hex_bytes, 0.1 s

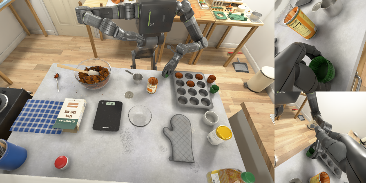R 0 562 754, 24 97 9, 90 -26 34, 0, tips 64 96 80, 23 81 105, 5 84 111, -13 78 106, -32 68 91. L 277 831 775, 0 100 0, 68 0 73, 54, tips 15 -11 125, 24 -81 125, 6 -80 126, -10 -41 66, -22 -39 59. Base. Camera 865, 3 82 57, 100 -4 0

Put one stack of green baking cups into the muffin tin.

800800800800800800FFF8008008008008008008008008008008008008008008008008008008008008007488007EA800800800800800800800800800800800800800800800800
